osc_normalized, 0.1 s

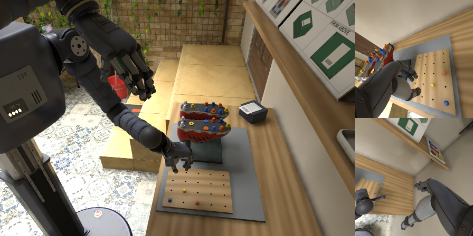R 438 54 614, 0 0 -100, 100 0 0, 96, tips 15 -12 123, 21 106 124, 4 106 125, -13 107 122, -28 104 102. L 475 249 154, 0 0 -100, -59 -81 0, 25, tips 15 -27 125, 23 -67 125, 6 -67 125, -10 -40 66, -22 -40 59. Base. Camera 718 -269 843, -35 71 -61, 89 45 0

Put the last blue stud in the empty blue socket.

[0.000, 0.000, 0.000, 0.000, 0.000, 0.000, -1.00, 0.000, 0.000, 0.000, 0.000, 0.000, 0.000, 0.000, 0.000, 0.000, 0.000, 0.000, 0.000, 0.000, 0.000, 0.000, -0.020, -0.112, -0.089, 0.002, 0.001, -0.100, 0.47, 0.000, 0.000, 0.000, 0.000, 0.000, 0.000, 0.000, 0.000, 0.000, 0.000, 0.000, 0.000, 0.000, 0.000, 0.000, 0.000, 0.000, 0.000]
